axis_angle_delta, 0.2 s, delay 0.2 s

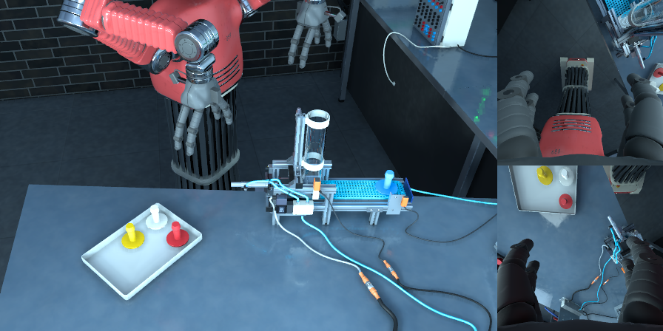R 429 -467 385, 0 0 -100, 0 100 0, 126, tips 18 -74 147, 18 74 147, -18 74 147, -18 -74 147. L 470 -36 426, 0 0 -100, 0 -100 0, 126, tips 18 74 147, 18 -74 147, -18 -74 147, -18 74 147. Camera 1057 -1157 1081, -44 61 -66, 81 58 0

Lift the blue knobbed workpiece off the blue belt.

right position: 0.0 0.0 0.0
left position: 3.8 0.3 -2.9; rotation: -0.03 -0.81 -0.59 8.6; gripper: 10.7; thumb: 0.0 -1.4 0.0; index: 0.0 1.4 0.0; middle: 0.0 1.4 0.0; ring: 0.0 -1.4 0.0
